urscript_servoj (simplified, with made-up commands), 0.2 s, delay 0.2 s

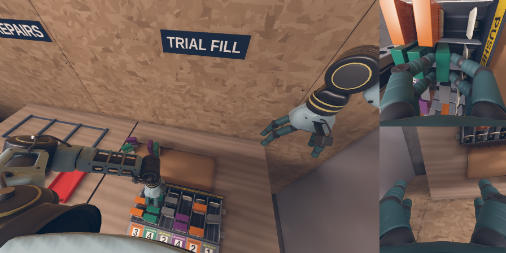R joints 100 50 -85 109 100 -99 -30, 441 -181 443, 0 0 -100, 0 100 0, 112, tips 19 -66 131, 19 66 131, -19 66 131, -19 -66 131. L joints 45 61 -95 121 -123 69 71, 255 215 107, -18 -1 -98, 98 9 -18, 18, tips 19 17 130, 19 -17 131, -19 -17 131, -19 17 131. Torso joints 938. Base. Head 17 49. Camera 128 24 785, 63 20 -75, 30 -95 0
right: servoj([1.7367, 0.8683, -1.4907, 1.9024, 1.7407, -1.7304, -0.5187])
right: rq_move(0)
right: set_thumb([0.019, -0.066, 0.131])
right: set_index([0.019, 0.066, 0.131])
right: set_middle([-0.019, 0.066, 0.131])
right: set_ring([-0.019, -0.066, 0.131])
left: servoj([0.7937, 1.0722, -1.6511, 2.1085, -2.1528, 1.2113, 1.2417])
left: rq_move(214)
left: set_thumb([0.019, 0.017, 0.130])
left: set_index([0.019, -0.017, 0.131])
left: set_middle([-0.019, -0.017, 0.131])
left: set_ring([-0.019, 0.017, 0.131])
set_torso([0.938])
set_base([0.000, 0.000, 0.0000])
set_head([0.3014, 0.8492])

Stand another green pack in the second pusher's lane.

right: servoj([1.7366, 0.8679, -1.4908, 1.9016, 1.7408, -1.7304, -0.5190])
left: servoj([0.7963, 1.0769, -1.6481, 2.1161, -2.1514, 1.2144, 1.2423])
left: rq_move(199)
left: set_thumb([0.019, 0.020, 0.130])
left: set_index([0.019, -0.020, 0.131])
left: set_middle([-0.019, -0.020, 0.131])
left: set_ring([-0.019, 0.020, 0.131])
